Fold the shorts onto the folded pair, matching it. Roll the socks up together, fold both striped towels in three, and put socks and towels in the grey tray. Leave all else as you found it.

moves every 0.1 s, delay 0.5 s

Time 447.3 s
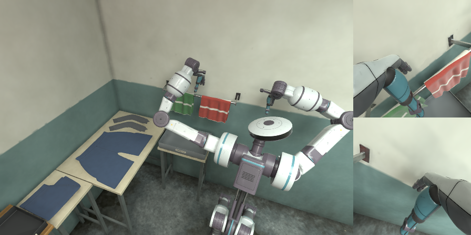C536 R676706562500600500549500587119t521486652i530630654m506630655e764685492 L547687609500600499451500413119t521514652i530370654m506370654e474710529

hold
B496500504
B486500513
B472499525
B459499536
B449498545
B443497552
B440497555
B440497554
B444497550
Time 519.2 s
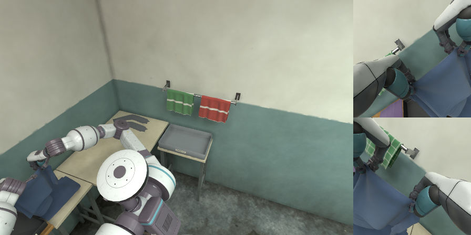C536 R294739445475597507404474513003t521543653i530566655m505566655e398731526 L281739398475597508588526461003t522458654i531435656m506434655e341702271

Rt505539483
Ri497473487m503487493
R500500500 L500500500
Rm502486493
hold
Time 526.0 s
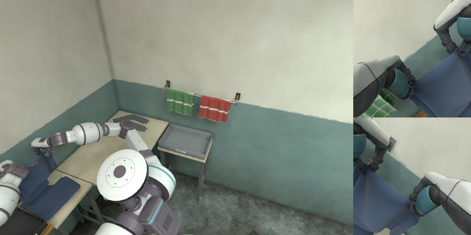C536 R280738474462591515411460521002t522541654i530564655m508564656e407736532 L262738429463591515579540453003t522457654i531435656m506434655e329699295

hold
hold
hold
hold
hold
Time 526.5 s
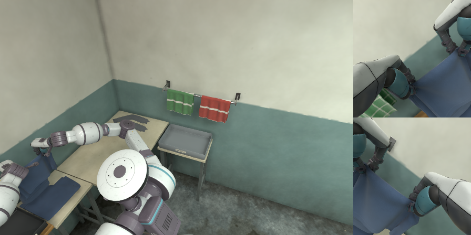C536 R280738474462591515411460521002t522541654i530564655m508564656e407736532 L262738429463591515579540453003t522457654i531435656m506434655e329699295

hold
hold
hold
R500503501501500501500 L499502499500500501500
R500506501501500502500 L498505499501500503500
R499509502502500503500 L497508499502500504500
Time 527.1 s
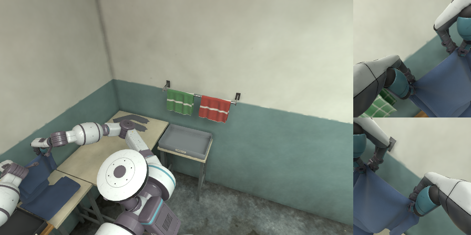C536 R280738474462591515411460521002t522541654i530564655m508564656e407736532 L262738429463591515579540453003t522457654i531435656m506434655e329699295

R497511503503500505500e505508504 L497511500502500505500
R495514503503500506500e505509504 L496514501502500506500
R494515504503500507500 L494516502502500507500
R493517504503500506500 L492516503503500507500
R491515504502500506500 L490514504503500506500
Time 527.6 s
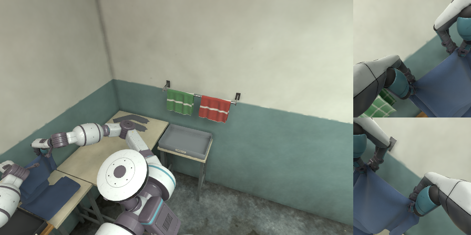C536 R279740474460590516412457520002t522541654i530564655m508564656e407738533 L261740429460590517577543454003t522457654i531435656m506434655e329701294

R488512505502500506500 L488513504502500505500
R487510506502500505500t505542482 L486510504502500505500
R486507506502500504500 L485507505502500504500e493513505
R485506506502500503500 L485506505501500503500
R484505506501500503500 L484505505501500503500
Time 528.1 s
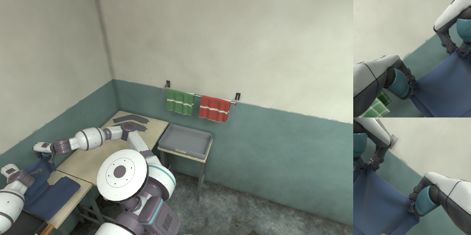C536 R275747476450584520418447518002t522541654i530564655m508564656e408745534 L257747431450584521572554456003t522457654i531435656m506434655e326707294

R484506506501500503500e495503497 L484505505501500503500
R485505506 L484505505
R485505506 L484505505
R485506506 L484506505
R486508506 L487509504500500501500
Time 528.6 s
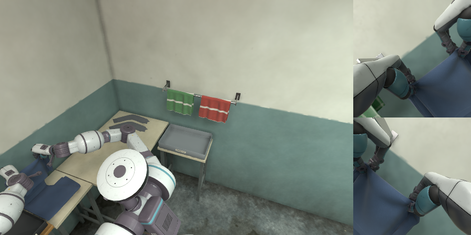C536 R268751478445580522421441517002t522541654i530564655m508564656e407748533 L250751434445581522569559457003t522457654i531435656m506434655e324712297

R493511503 L493512502
R501514500 L500514499
R509511497e506505504 L509511496
R515507495e509502506 L514507494
R517503494 L516503493
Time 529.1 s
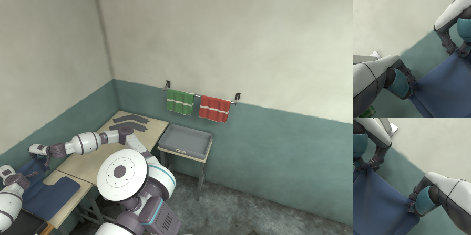C536 R259754481444579523422440517002t522542654i530564655m508564656e403750531 L241754437444579523568560458003t522457654i531434656m506434655e321714302

R517504493 L516504492
R516506494 L515506493
R515508495 L515507494500500500500
R513509496 L514509494
R513510495e507503504 L513511494
